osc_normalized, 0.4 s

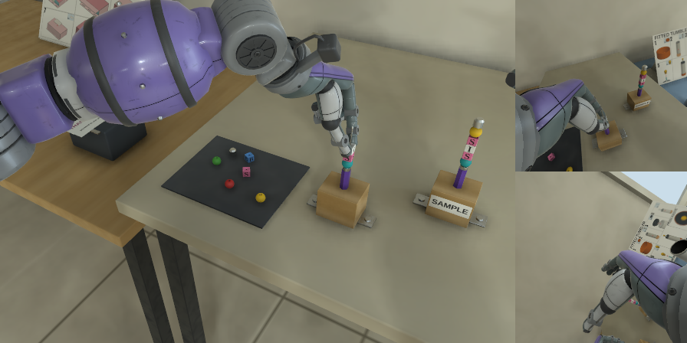R 488 -339 334, 78 61 12, 62 -78 -10, 96, tips 15 -12 123, 21 106 124, 4 106 125, -13 107 122. L 637 -159 129, -10 -37 -92, -98 18 3, 1, tips 15 -36 125, 16 -59 126, 7 -43 68, -10 -41 60. Camera 130 -214 500, 72 26 -64, 32 -95 -3

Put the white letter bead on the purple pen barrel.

[0.000, 0.000, 0.000, 0.000, 0.000, 0.000, -1.00, 0.000, 0.000, 0.000, 0.000, 0.000, 0.000, 0.000, 0.000, 0.000, 0.000, 0.000, 0.000, 0.001, 0.001, -0.002, 0.000, 0.000, 0.000, 0.91, -0.004, 0.042, 0.003, -0.007, -0.043, 0.002, 0.000, 0.000, 0.000, 0.000, 0.000, 0.000]
